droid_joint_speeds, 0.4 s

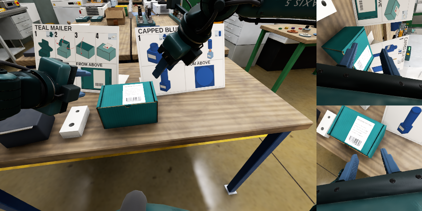R joints 126 42 -106 110 -77 58 26, 486 -80 220, 43 38 -82, 67 -74 1, 50. L joints 143 47 -137 138 39 -51 -10, 480 149 195, 86 -21 -47, 34 -44 83, 51. Torso joints 269. Base. Camera 113 -12 406, 75 -11 -65, -14 -99 0

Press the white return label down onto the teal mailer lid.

done
